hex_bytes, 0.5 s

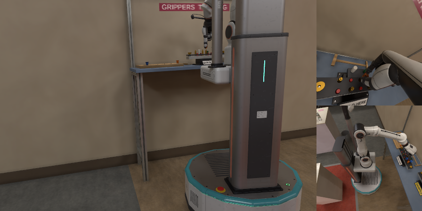R 380 -63 1820, 2 100 5, 27 -5 96, 0, tips 34 52 178, 30 86 181, 8 57 91, -14 54 84, -30 53 77. Base. Camera 934, -1 21 98, 100 5 0

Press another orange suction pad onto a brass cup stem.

7FD80481E8157D27FDFFF800800800800800800800800800800800800800800800800800800
